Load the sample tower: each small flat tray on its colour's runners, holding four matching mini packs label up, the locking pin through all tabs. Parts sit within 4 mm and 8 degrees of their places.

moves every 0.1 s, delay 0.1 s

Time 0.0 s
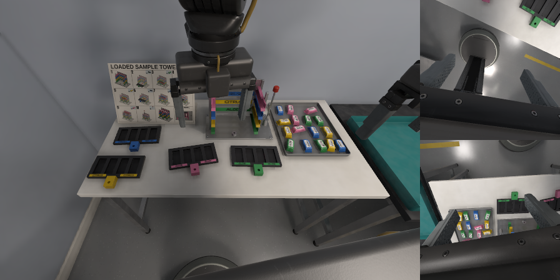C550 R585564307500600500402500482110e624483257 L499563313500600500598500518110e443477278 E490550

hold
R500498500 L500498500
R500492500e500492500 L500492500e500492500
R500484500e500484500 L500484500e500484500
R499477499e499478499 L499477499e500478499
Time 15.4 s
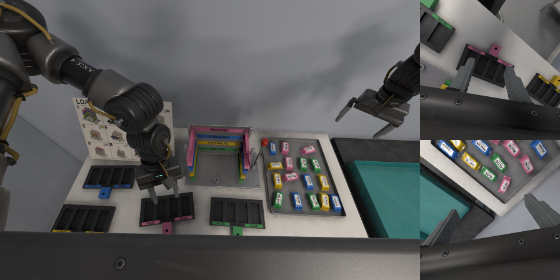C556 R622620342500600500421500562110e640531287 L463636284507593463410490458050e411539327 E501556

R500501499500499500460 L463536485497459497500
R500511499500496500460 L460534486498458496500
R500525499500492500460 L458532486499458496500e409539423
R499542499500487500460e500525508 L455528486500458497500e416530407
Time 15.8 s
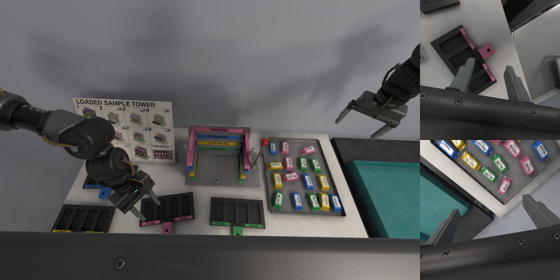C556 R622623342500600500419500559096e640532287 L448651278532590471448491415050e376559311 E501556

R500555500500483500460e500537509 L452525486501458497500e428516396
R501562499500481500467e498539510 L450523486502458498500e442504391
R502563499500480500500 L448522486502458499500e459494396
R501562499501479500500e493537510 L446521486503458499500e474484412
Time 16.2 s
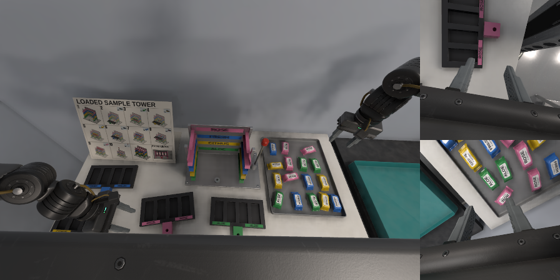C556 R622646342500600499407500538045e639544291 L428662272546589496505492400050e346567270 E501556

R501562500501479500500e491539511 L444521486503457499500
R500562500501480500500 L443521487503457499500
R500559501501482500500 L443521487503457500500
R500548501501485500500 L441522486504457501500
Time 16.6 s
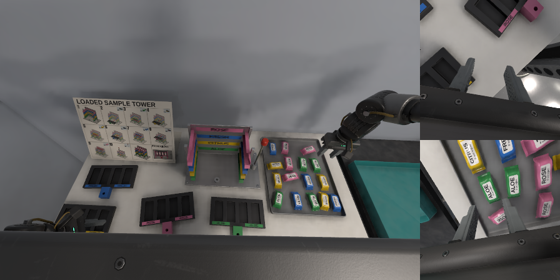C556 R622671342500600499400500510042e635560297 L405670266539588525561495421050e339560241 E501556

R501533501501489500500 L441522486504457501500e502514497
R500516500 L443521485504459501500e503523498
L446521484503460501500e504526496
R500500500 L456517486503467501500e504524497
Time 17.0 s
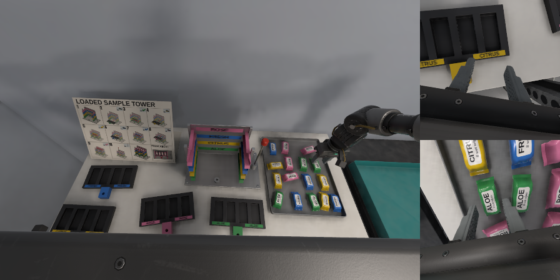C556 R622683341500600500400500497042e631569299 L381679259516588545595499469050e339563237 E501556

L472512492503477500500
R500500500500499500500 L487507498502488500500
hold
L502501502500499500500
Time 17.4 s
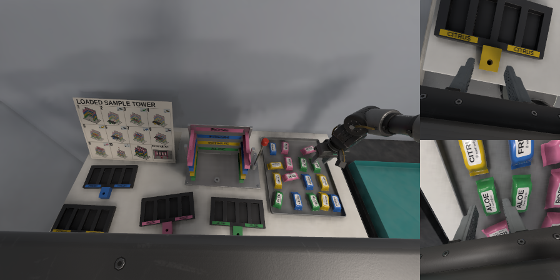C556 R622683342500600500400500496042e631569299 L370683256502586550600500497050e340570237 E501556

L502500501
hold
R500500500
R500501500
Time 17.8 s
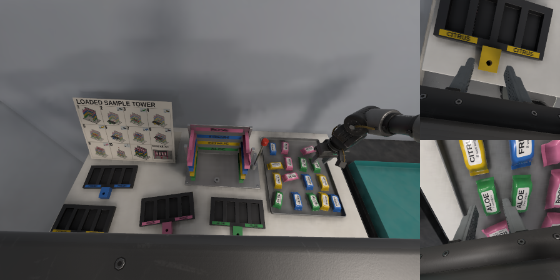C556 R622683342500600500400500496042e631569299 L370683256501587550600500497050e340571237 E501556

R500507500500501500500
R501514500
R501517499
R500515500
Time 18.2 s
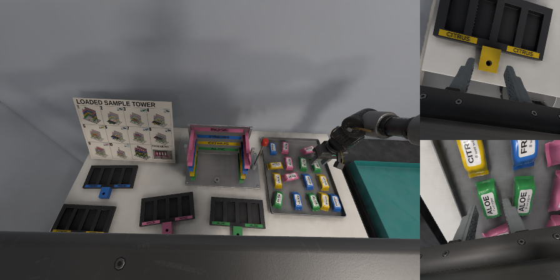C556 R622687342500600500400500497042e630571299 L370683256502587550600500497050e340571237 E501556

R500509499
R500503500500500500484
R500500500
hold
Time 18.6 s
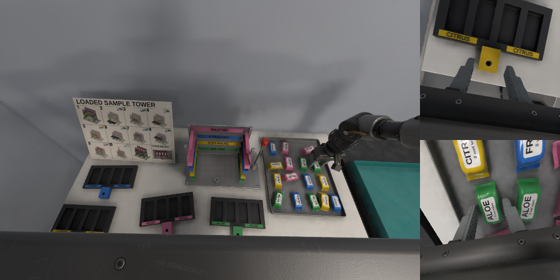C556 R623690341500600500400500497042e628574300 L370683256502587550600500497050e340571237 E501556

hold
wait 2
R500498500
R500490500
R499481499500499500500
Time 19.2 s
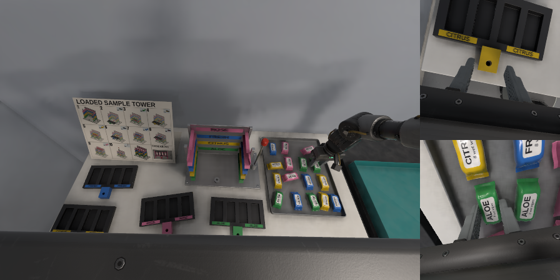C556 R622690341500600500400500497031e628574300 L370683256502587550600500497050e340571237 E501556

R494476496500495500500
R487475491500490500500
R472473483500478500500
R459472475500468500500
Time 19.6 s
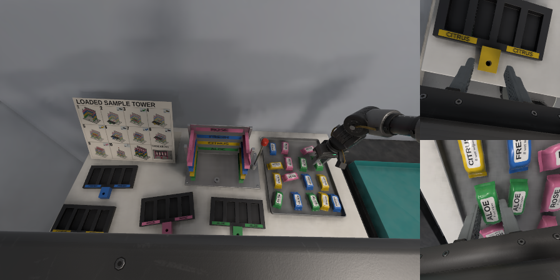C556 R620681340500600500400500490031e632568298 L370683256502587550600500497050e340571237 E501556

R451471469499461500500e509486492
R449470467499459500500e505489496
R449470468499459500500
R448471468499459501500
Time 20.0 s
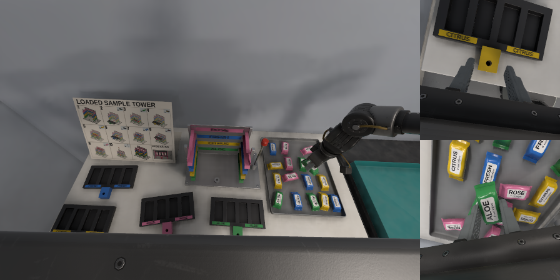C556 R602669328500600501418500443031e636561295 L370683256502586550600500497050e340571237 E501556

R447475468499459501500
R447478469499459500500
R446483470499459500500e465493534
R444488470499459500500
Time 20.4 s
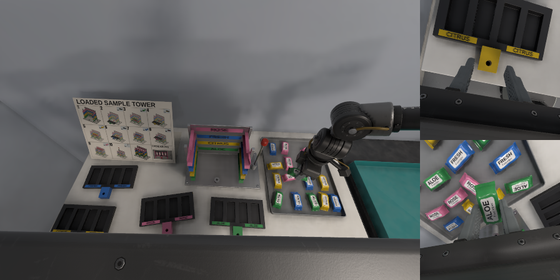C556 R580658315500600500464500407031e630557302 L370683256501586550600500497050e340571237 E501556

R443495472499460500500
R442500473499459500500
R440507473499459500500
R440512474500459499500
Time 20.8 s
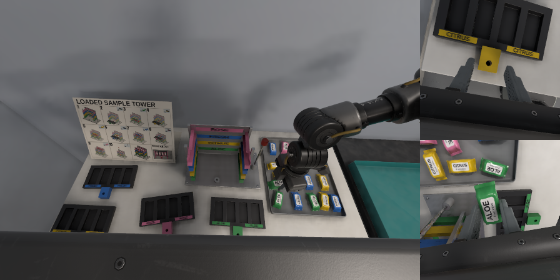C556 R557655303500600499522499402031e609558318 L370683256502587550600500497050e340571237 E501556

R441517477500460499500e412519524
R441522479500461500500e414519514
R442528481500461500500
R444534484500460501500
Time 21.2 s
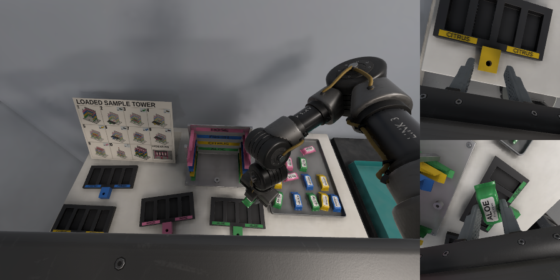C556 R533662293502600499572498430031e574566328 L370683256502587550600500497050e340571237 E501556

R450539490500461501500e453541488
R458542496500465502500
R471537500500474502500
R483528503500483502500
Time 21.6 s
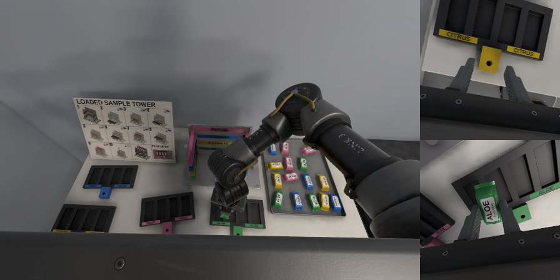C556 R512678288501600500598498478031e552582324 L370683256502587550600500497050e341571237 E501556

R493515503500491501500
hold
R501501500
hold
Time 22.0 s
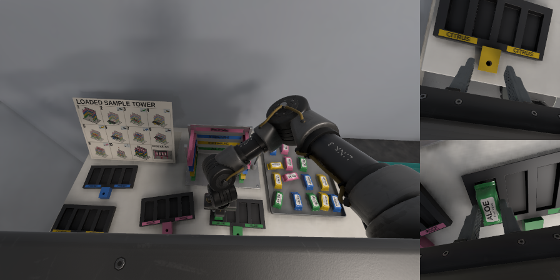C556 R507685289500600500600500495031e550587321 L370683256502587550600500497050e340571237 E501556

hold
R501504500
R501509500
R501511500
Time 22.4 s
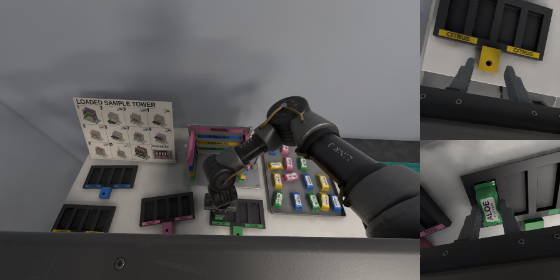C556 R507687289500600500600500494031e550587321 L370683256502587550600500497050e340571237 E501556

R500509500
R500506500
R501503499500499500514
R501500500500500500509
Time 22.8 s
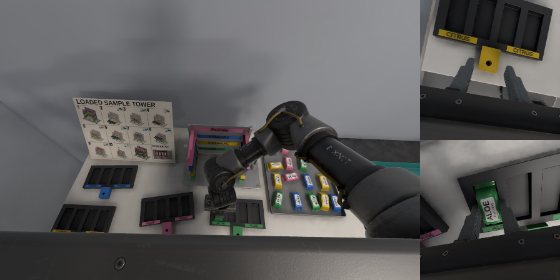C556 R507690289500600500600500495031e550590320 L370683256502587550600500497050e340571237 E501556

R501500500500500500500
R500500500
R500499500
R500493500
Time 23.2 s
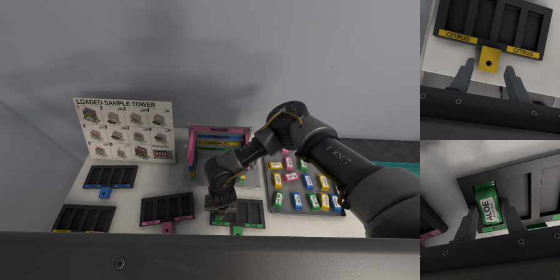C556 R507690289500600500600500495040e550590320 L370683256502587550600500497050e340571237 E501556

R500486500
R500486500
R501489499
R505489497500503499500
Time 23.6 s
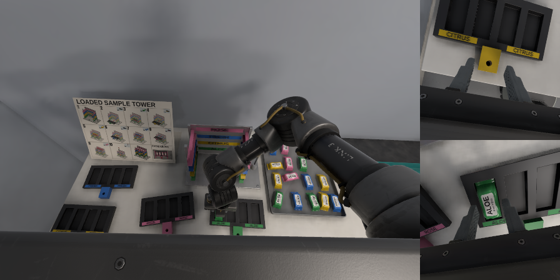C556 R507685289500600500600500495040e550588321 L370683256502586550600500497050e340571237 E501556

R513486495500508499500
R527483490500515499500
R542481486500521498500e522490505
R553482487500523497500
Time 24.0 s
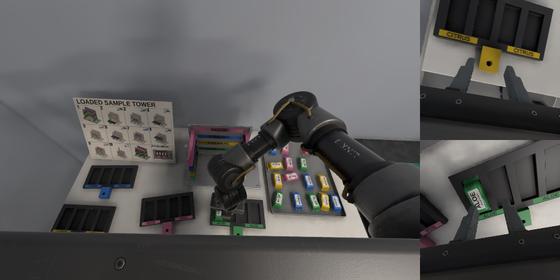C556 R515679285501600500598499480040e554585323 L370683256502586550600500497050e341571237 E501556

R558485492499521497500
R561492502498514498500
R561499511498508500500
R559507519499502501500
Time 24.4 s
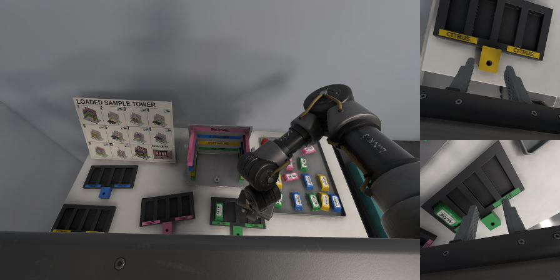C556 R539674284504600498590495456040e572581325 L370683256502586550600500497050e341571237 E501556

R556512523500498502500e588500468
R554516526501495502500e582501461
R551517527502494502500
R540515524502494502500
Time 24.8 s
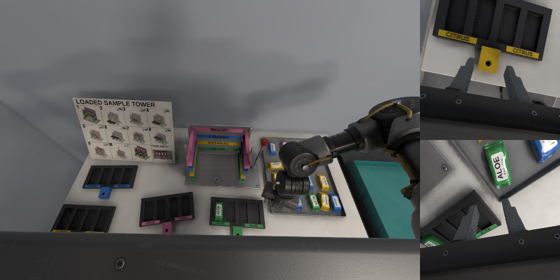C556 R561679294502600498591498459040e607579314 L370683256502586550600500497050e340571237 E501556

R527511518502495501500
R513505509
hold
R500500501
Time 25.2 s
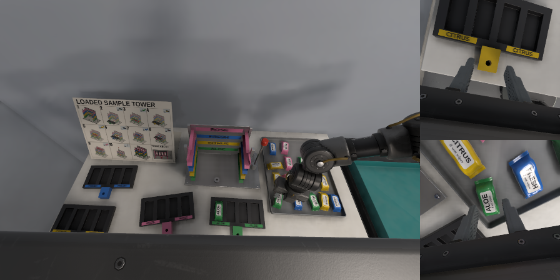C556 R571683300500600500593500464040e621578304 L370683256502587550600500497050e340571237 E501556

hold
hold
R500507502500500501500
R500513504
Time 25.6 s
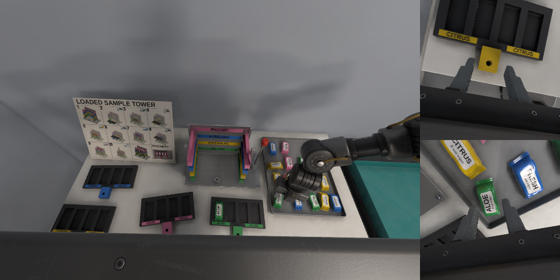C556 R571683301500600500593500464040e622578304 L370683256502586550600500497050e340571237 E501556

R500516503
R499515501
R500510500
R500504500500500500486
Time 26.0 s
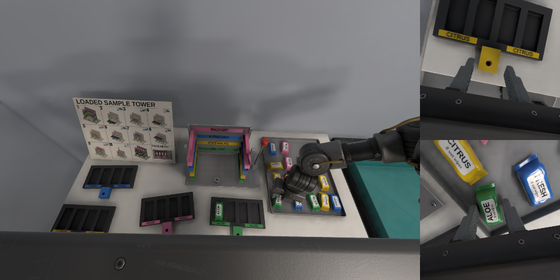C556 R571690302500600500593500464040e621582303 L370683256502587550600500497050e340571237 E501556

hold
hold
hold
R500498500
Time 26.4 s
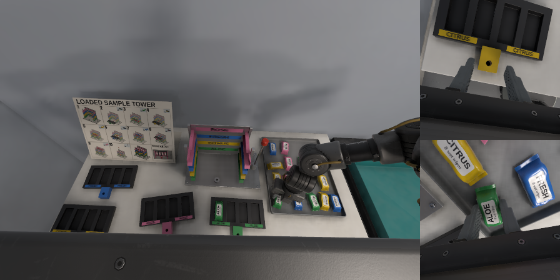C556 R571690302500600500593500464031e621583303 L370683256502586550600500497050e340571237 E501556

R500490500
R500481500500499500494
R496477498501499500500
R489476494501499500500e494487510
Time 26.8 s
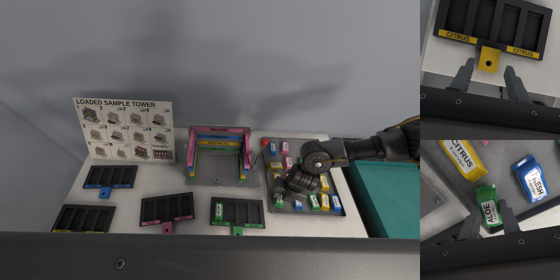C556 R570685302500600500593500464031e622580304 L370683256502587550600500497050e340571237 E501556

R474477486502496500500e478493520
R459479479502493500500
R448484476502490499500
R443489476502487499500
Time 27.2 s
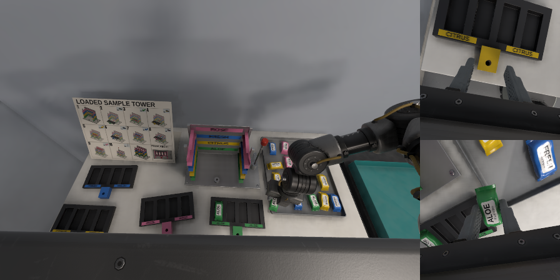C556 R558676295499600503596502471031e613577311 L370683256501587550600500497050e340571237 E501556

R441498479503484499500
R440507483502482499500e411517519
R441516489500485499500
R446522497498490500500
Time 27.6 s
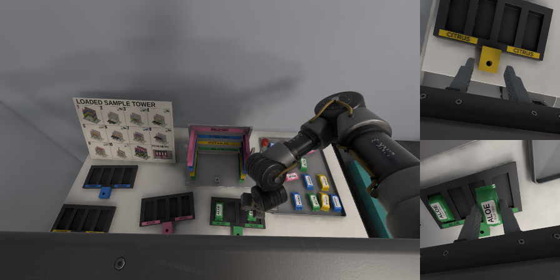C556 R534676287500600506600501493031e580584322 L370683256502587550600500497050e340571237 E501556

R460522504496498501500
R477518509495504501500
R491510508
R498504504499502501500
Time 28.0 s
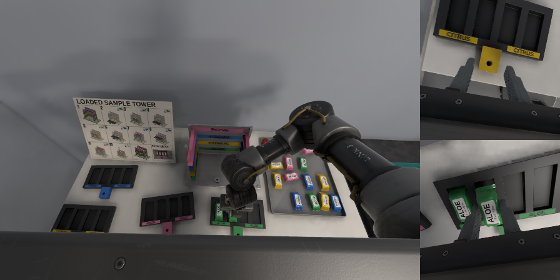C556 R520685289500600500600500495031e566590321 L370683256502587550600500497050e341571237 E501556

R500500500
hold
hold
hold
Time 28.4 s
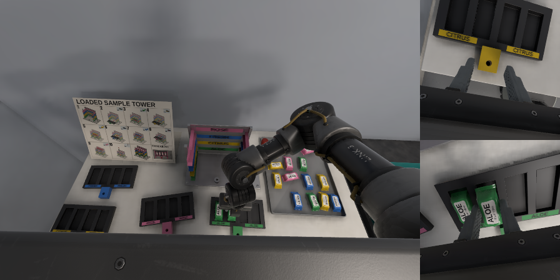C556 R519685289499600500600501494031e566591321 L370683256502586550600500497050e340571237 E501556

R501505500
R501511500
R500513500
R500510500
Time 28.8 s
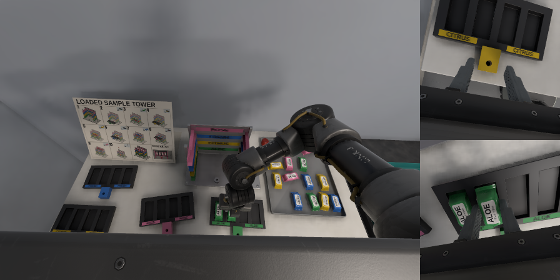C556 R519688289499600500600501494031e567592320 L370683256502587550600500497050e340571237 E501556

R500505500
R500502500500500500515
R501500500500500500509
hold
